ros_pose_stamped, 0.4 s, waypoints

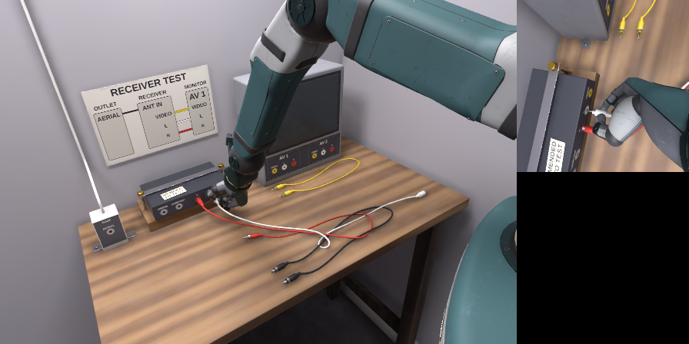R 720 -131 42, 83 29 -48, -25 -57 -78, 1, tips 17 34 106, 19 55 108, 7 45 63. Camera 151 368 568, 54 -66 -52, -80 -59 -8
pose: {position: {x: 0.7199, y: -0.1310, z: 0.0418}, orientation: {x: -0.797, y: 0.321, z: -0.386, w: 0.335}}
gripper: {position: 0.0007}
thumb: {thumb_x: 0.0169, thumb_y: 0.0345, thumb_z: 0.1060}
index: {index_x: 0.0185, index_y: 0.0554, index_z: 0.1082}
middle: {middle_x: 0.0066, middle_y: 0.0450, middle_z: 0.0627}

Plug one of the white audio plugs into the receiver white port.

pose: {position: {x: 0.7239, y: -0.1318, z: 0.0418}, orientation: {x: -0.798, y: 0.321, z: -0.387, w: 0.333}}
gripper: {position: 0.0001}
thumb: {thumb_x: 0.0209, thumb_y: 0.0535, thumb_z: 0.0950}
index: {index_x: 0.0226, index_y: 0.0374, index_z: 0.0952}
middle: {middle_x: 0.0066, middle_y: 0.0450, middle_z: 0.0631}
